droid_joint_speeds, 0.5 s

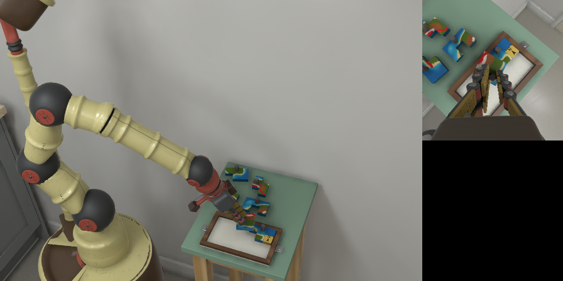R joints 32 -33 47 113 23 32 -45, 432 -179 97, 44 -2 -90, -7 -100 -1, 13. Torso joints 96. Camera -56 -1113 1313, 30 70 -65, 90 -44 -5

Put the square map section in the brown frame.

[0.03, -0.12, -0.01, 0.27, -0.25, -0.24, 0.57, 1.00, 0.000]
